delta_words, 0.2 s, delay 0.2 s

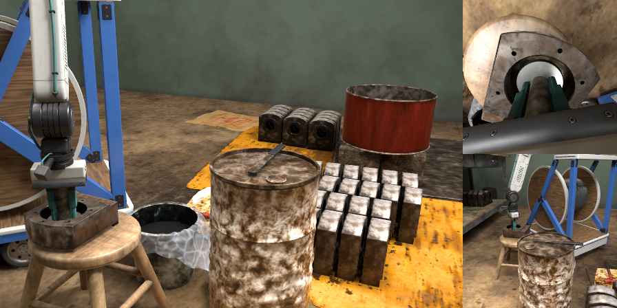R -377 471 955, 0 100 0, -98 0 -21, 30. Camera 807, 0 32 95, 100 -2 0

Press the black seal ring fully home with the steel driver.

R up 4 near 1 tipaway 0 close 10
